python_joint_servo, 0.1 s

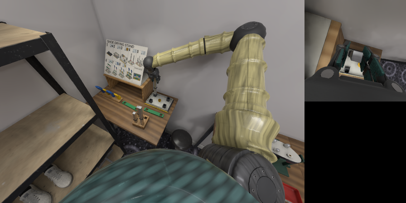R joints 119 49 47 109 74 74 112, 780 -368 220, 30 -37 -88, -79 -62 0, 38. Torso joints 707. Base. Head -25 48. Camera 122 -34 754, 61 -28 -74, -41 -91 0
arm.servo_j([2.084, 0.852, 0.825, 1.894, 1.289, 1.296, 1.952])
arm.gripper.move(0.038)
torso.move(0.707)
base.move(0.000, 0.000, 0.000)
head.move(-0.428, 0.839)

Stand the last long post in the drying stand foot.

arm.servo_j([2.097, 0.853, 0.828, 1.903, 1.298, 1.307, 1.953])
head.move(-0.426, 0.839)
